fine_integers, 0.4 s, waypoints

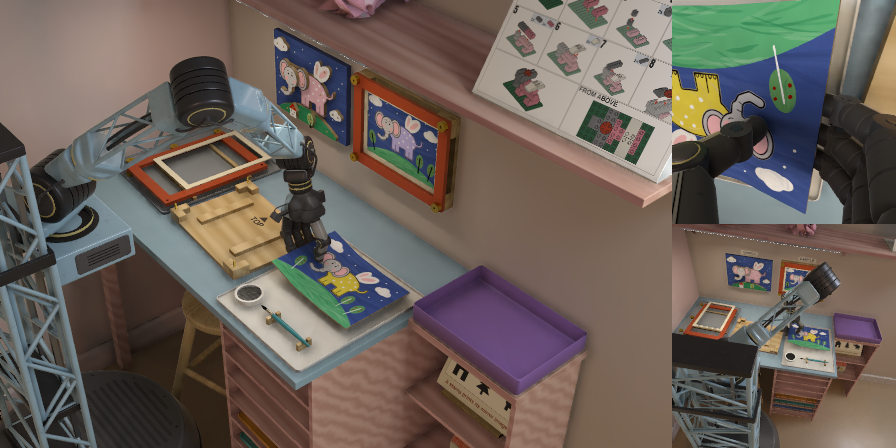R 586 -278 54, 0 -22 -97, 0 97 -22, 35, tips 0 -29 174, 30 29 177, 0 30 177, -30 30 177. Base. Camera -567 -1775 1482, 52 63 -58, 77 -64 0
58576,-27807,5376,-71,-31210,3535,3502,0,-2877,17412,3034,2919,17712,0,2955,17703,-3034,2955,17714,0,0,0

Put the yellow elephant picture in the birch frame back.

58599,-27711,5514,-93,-31188,3759,1742,0,-2079,17290,3034,2096,17661,0,2125,17652,-3034,2129,17663,-10,0,1
